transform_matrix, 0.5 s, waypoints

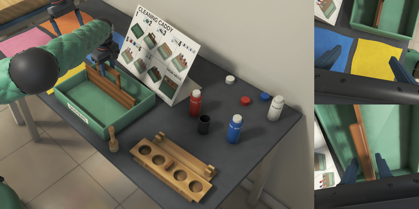R 815 -236 964, 0 0 -100, -99 -16 0, 40. L 796 44 1024, 7 -40 -91, -98 -17 0, 110. Base. Camera 329 -1262 1929, 40 56 -72, 81 -59 0
right matrix: 0.162 -0.987 0.000 0.815 -0.987 -0.162 -0.003 -0.236 0.003 0.001 -1.000 0.964; gripper: 0.040
left matrix: 0.159 -0.985 0.068 0.796 -0.901 -0.173 -0.398 0.044 0.404 0.002 -0.915 1.024; gripper: 0.110
base: 0.000 0.000 0.000

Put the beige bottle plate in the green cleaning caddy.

right matrix: 0.161 -0.987 0.001 0.815 -0.987 -0.161 -0.002 -0.236 0.003 -0.001 -1.000 0.976
left matrix: 0.158 -0.985 0.069 0.795 -0.901 -0.173 -0.398 0.044 0.404 0.001 -0.915 1.024
